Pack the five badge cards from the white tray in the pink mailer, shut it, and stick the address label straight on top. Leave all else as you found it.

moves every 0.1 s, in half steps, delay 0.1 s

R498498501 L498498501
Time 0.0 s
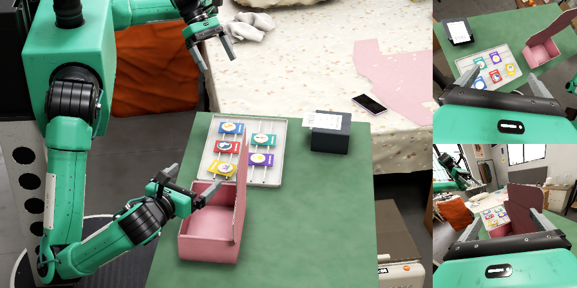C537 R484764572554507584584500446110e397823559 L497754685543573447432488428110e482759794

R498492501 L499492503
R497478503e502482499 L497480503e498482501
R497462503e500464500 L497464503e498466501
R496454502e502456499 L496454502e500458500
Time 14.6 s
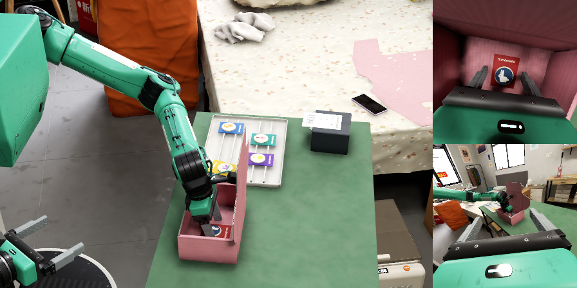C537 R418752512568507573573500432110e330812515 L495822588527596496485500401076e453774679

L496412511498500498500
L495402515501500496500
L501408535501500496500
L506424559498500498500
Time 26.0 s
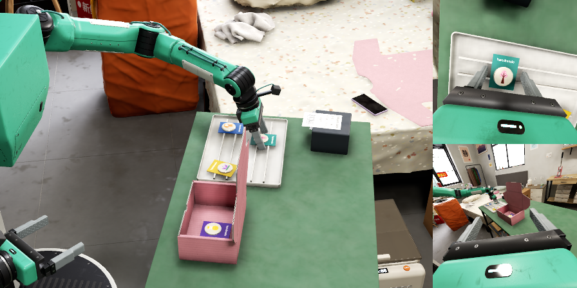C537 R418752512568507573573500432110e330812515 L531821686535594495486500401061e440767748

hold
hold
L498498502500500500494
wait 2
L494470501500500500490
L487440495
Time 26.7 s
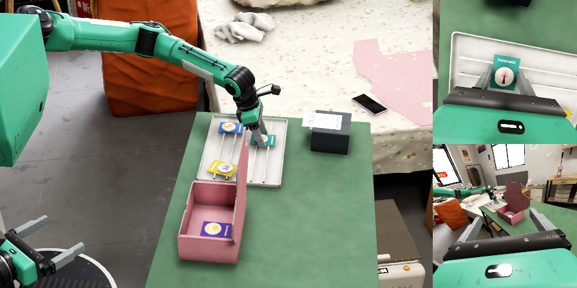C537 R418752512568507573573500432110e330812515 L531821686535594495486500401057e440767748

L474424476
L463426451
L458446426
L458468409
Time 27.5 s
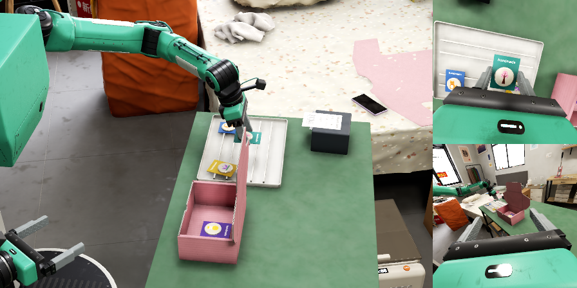C537 R418752512568507573573500432110e330812515 L516802660534594495486500401057e447764739

L459482403500502502500
L460484401
L462486400
L464486400
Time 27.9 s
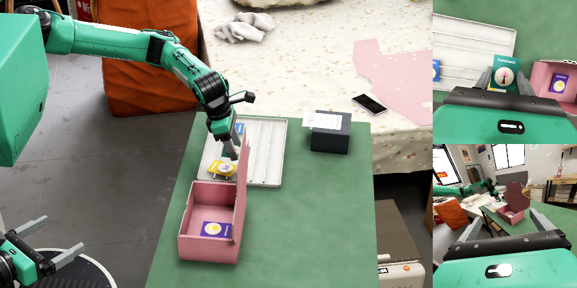C537 R418752512568507573573500432110e330812515 L508798639533594495486500401057e453765725

L464488400500500502500
L466490401
L466490399
L468490401
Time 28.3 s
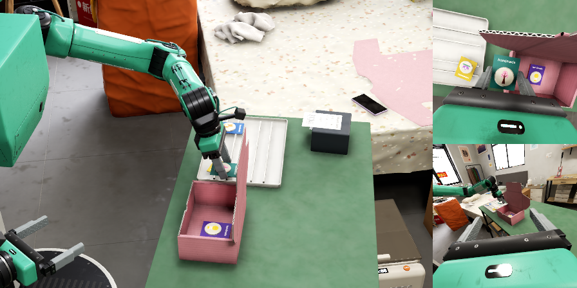C537 R418752512568507573573500432110e330812515 L501796616531595495486500401057e458765705

L468498401500502502500
L471514406
L482548431500500502500
L492578460499500504500
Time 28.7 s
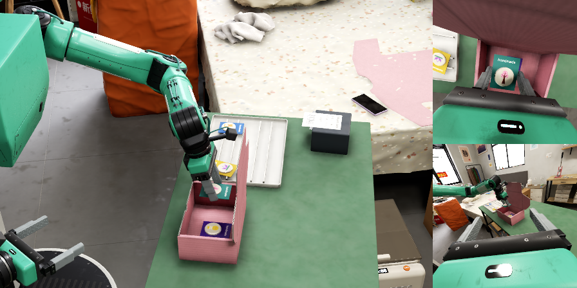C537 R418752512568507573573500432110e330812515 L495797594530595495485500401057e458764685

L502588482499500504500
L503580495500500502500
L502560500
L500540502
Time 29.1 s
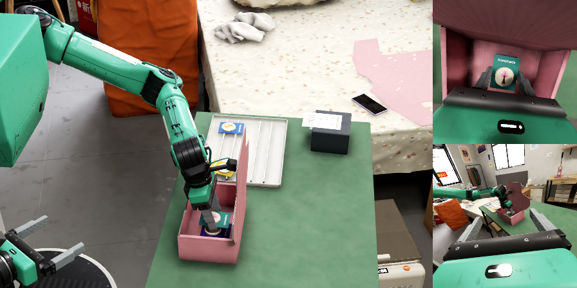C537 R418752512568507573573500432110e330812515 L495814588527596496485500401057e455771679

L500518502
L499504504
hold
hold
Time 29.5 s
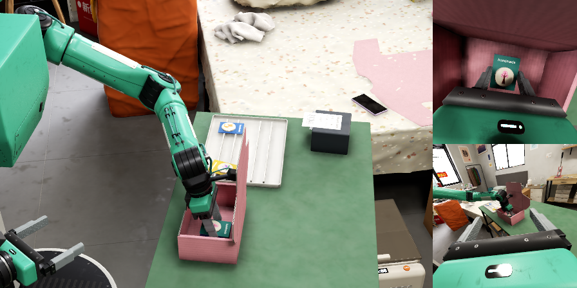C537 R418752512568507573573500432110e330812515 L495820588528596496485500401057e454773679

hold
hold
L498498502500500500519
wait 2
L500498502
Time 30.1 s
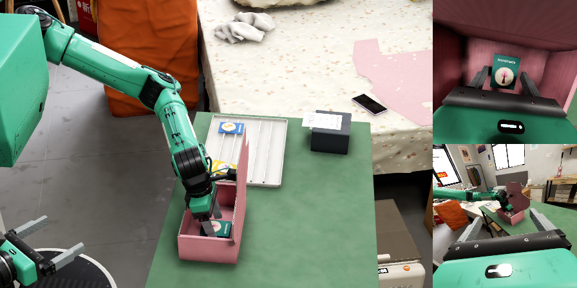C537 R418752512568507573573500432110e330812515 L495820588528596496485500401076e454773679

hold
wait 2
L497466503
L496434507500500498500
L495408515499500496500
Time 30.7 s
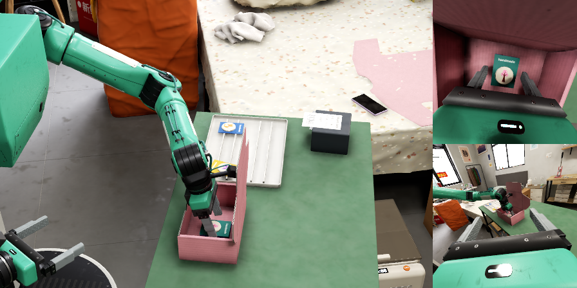C537 R418752512568507573573500432110e330812515 L495815588528596496485500401076e454772679

L493402525499500496500
L497418553
L501446584
L506476606500500500500
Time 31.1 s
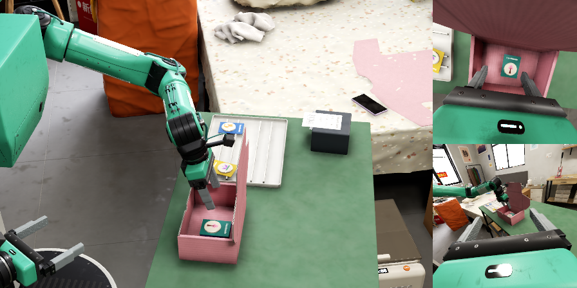C537 R418753512568507573573500432110e330812515 L494797596530595495485500401076e458765686

L507498612
L505506613
L505506613
L507508612500498500500
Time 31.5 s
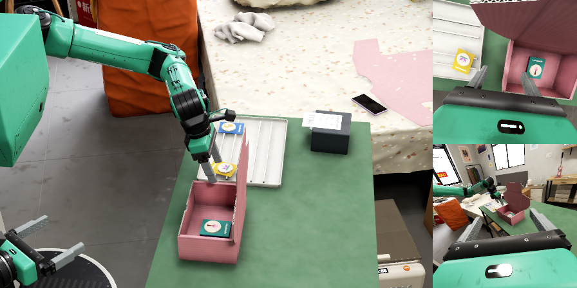C537 R418752512568507573573500432110e330812515 L495797623531595495485500401076e456766714

L509510612
L509510612
L509514612
L509516610
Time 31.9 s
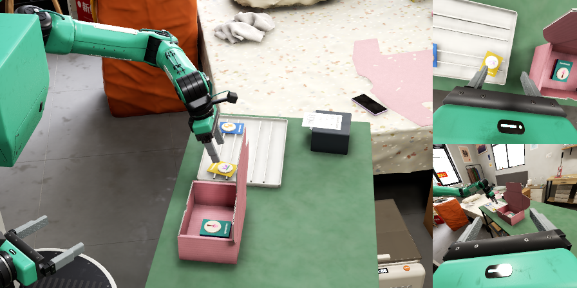C537 R418752512568507573573500432110e330812515 L497799644531595495486500401076e450766730

L511518611
L511520611
L512520609
L512520609
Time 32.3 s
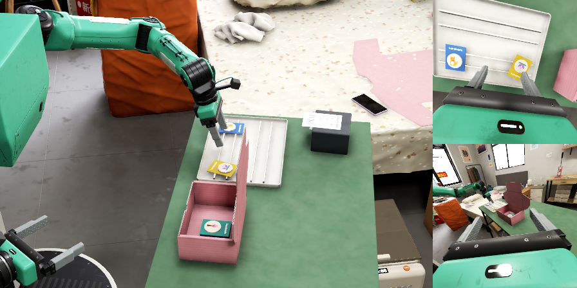C537 R418752512568507573573500432110e330812515 L499803668531595495486500401076e440764750

L512518609500500498500
L510520608
L511520604
L510516586
